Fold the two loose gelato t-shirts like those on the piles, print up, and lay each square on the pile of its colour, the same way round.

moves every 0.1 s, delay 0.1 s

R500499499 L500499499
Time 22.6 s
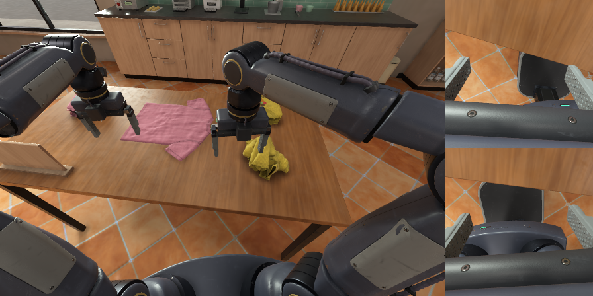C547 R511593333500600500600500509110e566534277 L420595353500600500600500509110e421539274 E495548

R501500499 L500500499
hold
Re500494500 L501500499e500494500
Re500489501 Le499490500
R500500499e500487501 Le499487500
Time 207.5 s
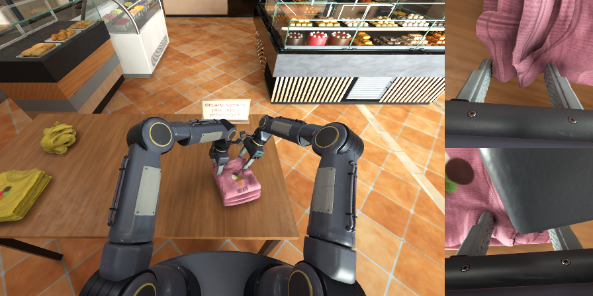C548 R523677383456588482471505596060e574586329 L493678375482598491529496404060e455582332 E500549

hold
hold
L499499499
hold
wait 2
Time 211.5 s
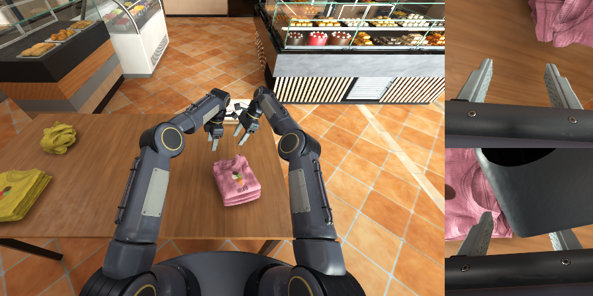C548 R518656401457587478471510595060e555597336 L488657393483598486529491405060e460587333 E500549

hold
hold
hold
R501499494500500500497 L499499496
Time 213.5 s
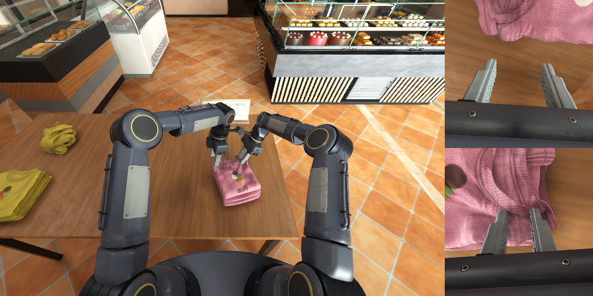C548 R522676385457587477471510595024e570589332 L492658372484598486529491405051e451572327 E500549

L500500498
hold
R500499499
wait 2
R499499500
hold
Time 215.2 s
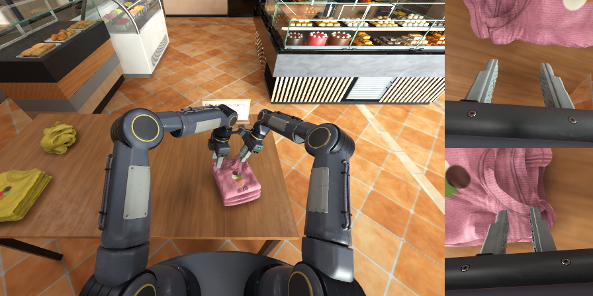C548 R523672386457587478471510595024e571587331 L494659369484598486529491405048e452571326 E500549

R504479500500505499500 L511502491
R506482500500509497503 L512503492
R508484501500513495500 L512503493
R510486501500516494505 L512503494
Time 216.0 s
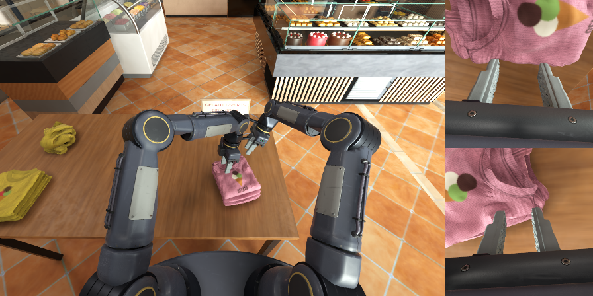C548 R529659387461592491502511599029e573572323 L504661364484598486529491405045e458572327 E500549

R515491497501517493500 L511503497
R515492496501518493500 L511503497
R514493495500517494500 L510503497
R514494495500517494504 L509504498
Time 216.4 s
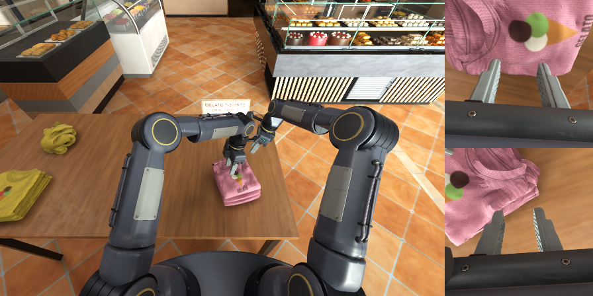C548 R535655386470595500528508596033e572564318 L509663364483598485529491405042e462574327 E500549

R514495494501517494500 L508504498
R514496493501517493503 L506504498
R514497492500518493500 L505503498
R515498488500517494500 L504505499
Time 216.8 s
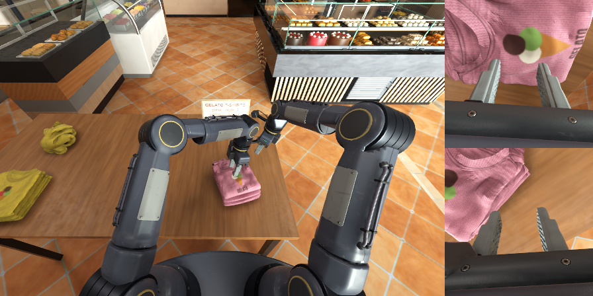C548 R542653384479597508551504586040e570557313 L512665363483598485529491405042e465576328 E500549

R519499480500516496500 L504507499
R521500473500514497503 L503508499
R519500469500512498500 L503507498
R517499468500510498500 L502507499
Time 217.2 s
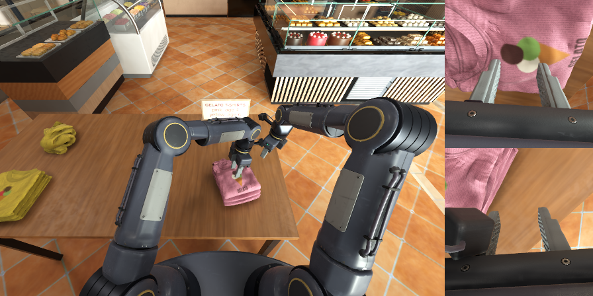C548 R549653377488599511570500571043e569551306 L514668363483598485529491405042e467578328 E500549

R515499467500508498500 L501506499
R515500467500507498500 L501506499
R514500466500507499500 L501505499
R513500467500507499503 L501505499
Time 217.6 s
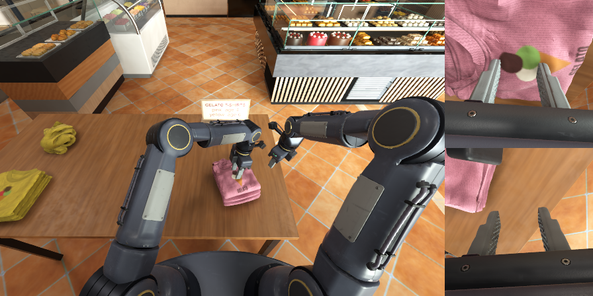C548 R556653363492599513579498562043e571545296 L515671363483598485529491405042e468580329 E500549

R513500466500507499500 L500505499
R513500466500507498504 L500505499
R513500465500506498500 L500505499
R511500466500506499505 L500505499
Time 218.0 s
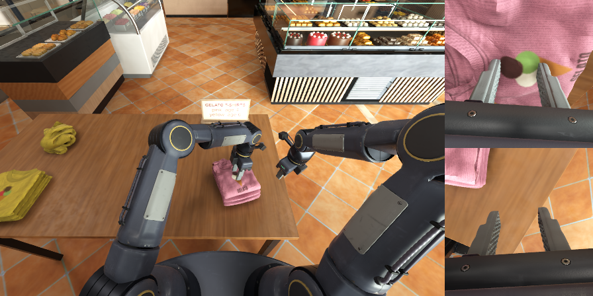C548 R563654348495599515585496552047e574539284 L516673363483598485529491405042e469582330 E500549

R511500467500506499500 L499504499
R511500468500506499500 L499504499501500500497
R509500471500505499500 L499504499
R508500474499504499500 L500503499500500500500
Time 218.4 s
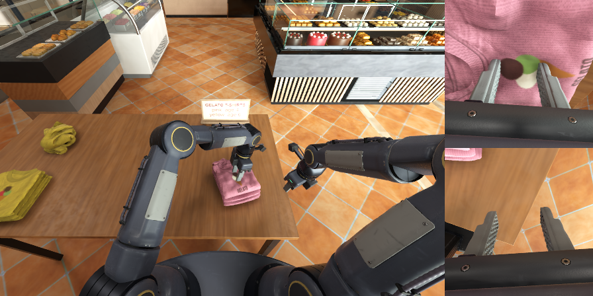C548 R567654336497599515589495546048e575537276 L516675363483598486529491405042e469582330 E500549

R507500477499503499500 L500503499
R506500479500503499500 L499502499
R505500482500503500500 L499502499
R504500485500502500503
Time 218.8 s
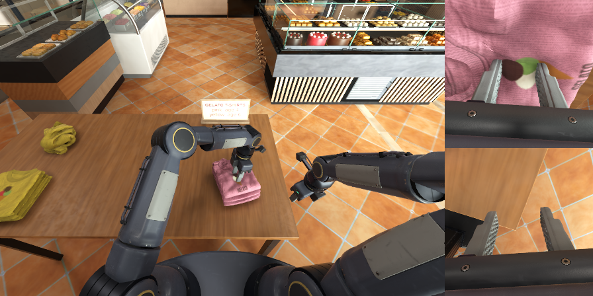C548 R570654327499599515591495541048e577536268 L516677363483598486529491405039e469583330 E500549

R503500488500502499500 L499502499
R501500492 L499501499
hold
R499499499500500500503
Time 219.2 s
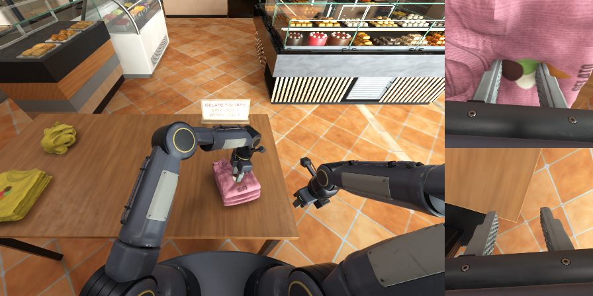C548 R572655322500599515592494538048e577535265 L516677363483598486529491405039e469584330 E500549

R499499499
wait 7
L499499499
L499493499
L499484499e495494499
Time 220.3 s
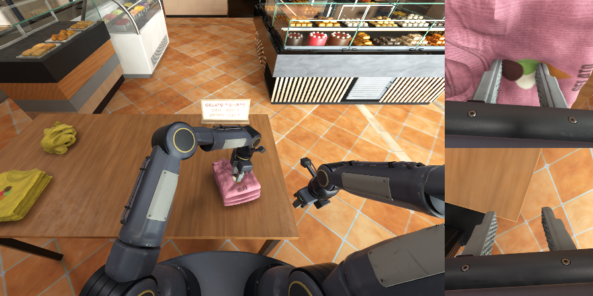C548 R572655322500599515592494538051e577535265 L516677363483598486529491405039e469584330 E500549

L498474498
L495468498501499499503
L493470498504496497500
L491475497508492495504
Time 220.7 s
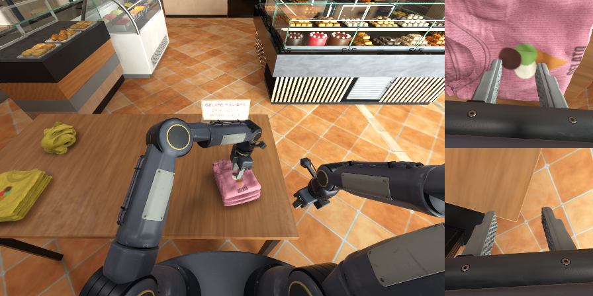C548 R572655322500599515592494538051e577535265 L515668363484598486530491405039e467579329 E500549

L486479495510489494500
L480481493511489494500
L475486491511489494500
L473489489510489494500
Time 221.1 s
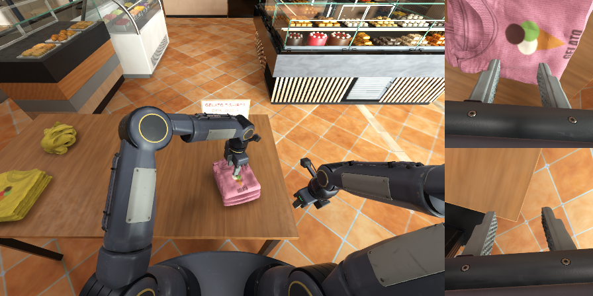C548 R572655322500599515592494538051e577535265 L509659361494600500543503410043e453562321 E500549

L476493490508491495503
L482496492505494496500
L490499495503497498500
hold
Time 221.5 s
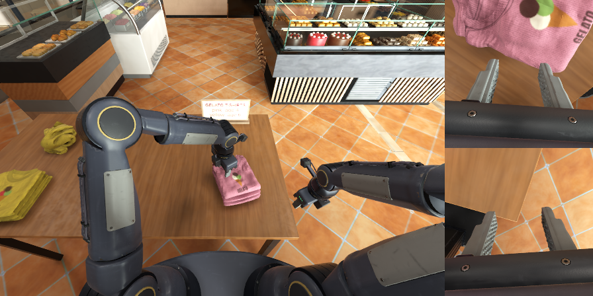C548 R572655322500599515592494538051e578535265 L501656358500600509553508416046e447556315 E500549

hold
hold
hold
hold
L493499496500498500500
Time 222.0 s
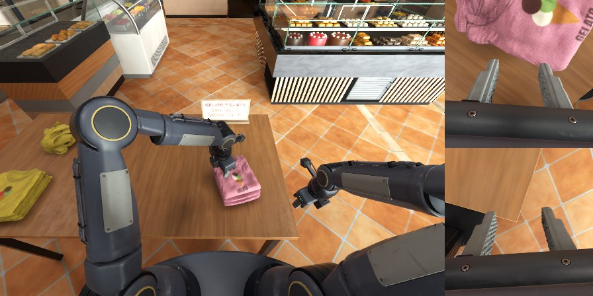C548 R572655322500599515592494538051e577535265 L500656357500599510554509416046e446555314 E500549

L486498493500495499500
L476497489500491499500
L469497485500488498500
L462496481501486498500
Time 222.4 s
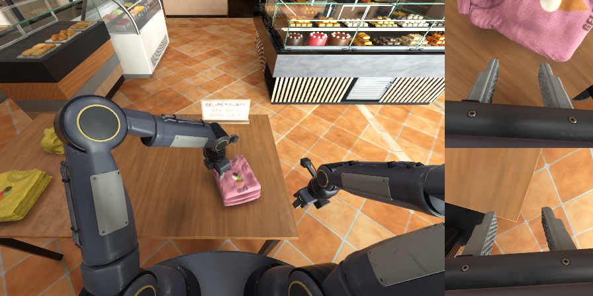C548 R572655322500599515592494538051e577535265 L493656354500599510561508421046e443553311 E500549

L457496479501484498500e473485474
L455496479501483498500
L456496479500484498503
L455495478500483498500
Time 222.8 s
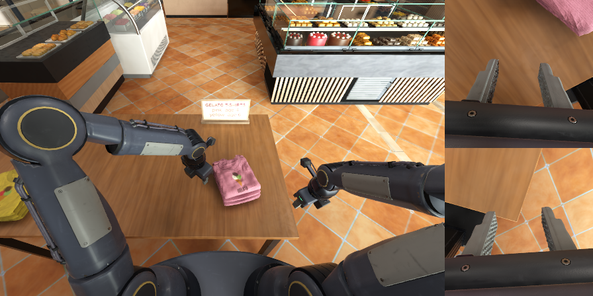C548 R572655322500599515592494538051e578535265 L476654347501599512578507438046e432546301 E500549

L455496478501483498500
L455496478501483498500
L457496479500484498500
L456496479500484498500
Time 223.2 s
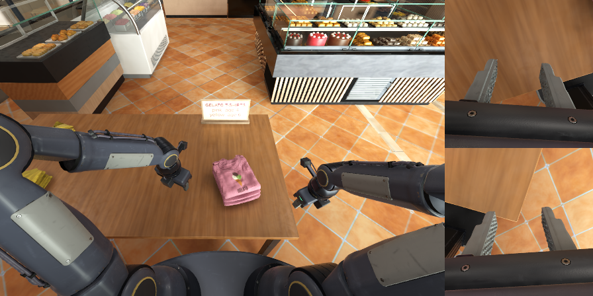C548 R572655322500599515592494538051e578535265 L458653338501599513591505458049e424541287 E500549

L455496478501483498500
L456496479501483499500
L457496479500484499500
L460496481500485498500
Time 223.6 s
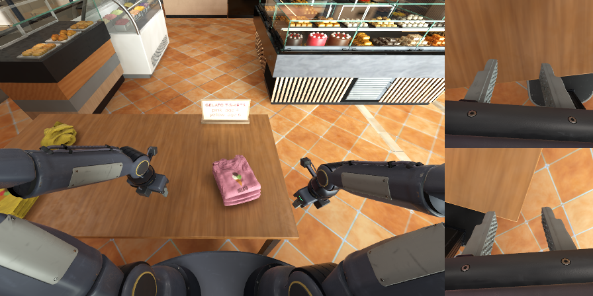C548 R572655322500599515592494538051e578535265 L437651328500599514599502484049e419537268 E500549

L466496484501488498500
L474497487500490499500
L482498490500493500500
L491499495
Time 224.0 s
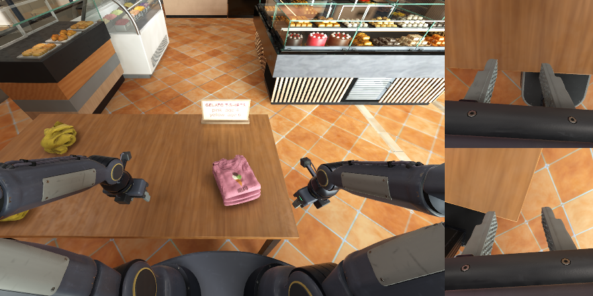C548 R572655322500599515592494538051e578535265 L426650324501599515600500498049e419536261 E500549

hold
hold
hold
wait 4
B500501500
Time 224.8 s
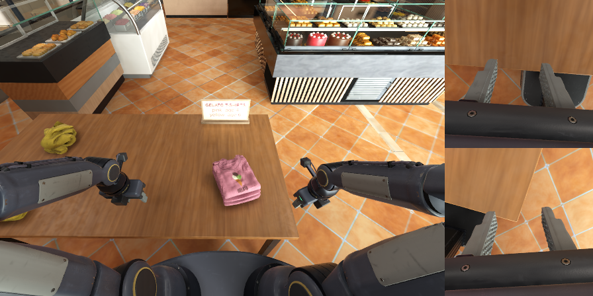C548 R572655322500599515592494538051e578535265 L425650323500599515600500499049e420536260 E500549

B500505500
B500510500
L499500499 B500515500
B500521500
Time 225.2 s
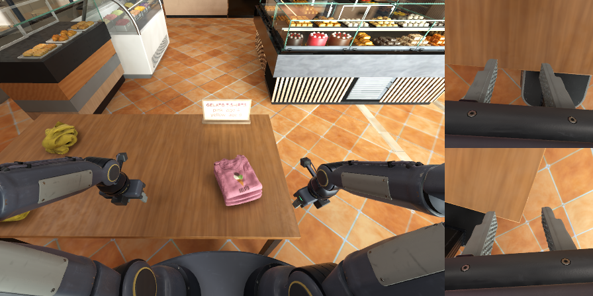C548 R572655322500599515592494538051e578535265 L425650323500599515600500499049e420536260 E500549

B500526500
B500531500
B500536500
B500542500
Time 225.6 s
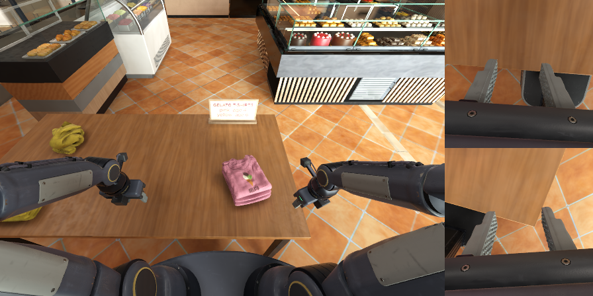C548 R572655322500599515592494538051e579535265 L425650323500599515600500499049e421536260 E500549

B500546500
B500549500
B500553500
B500557500
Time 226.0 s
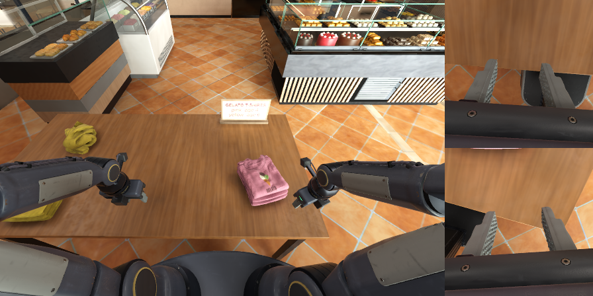C548 R572655322500599515592494538051e580535265 L425650323500599515600500499049e422536260 E500549

B500561500
B500566500
B500569500
B501571500
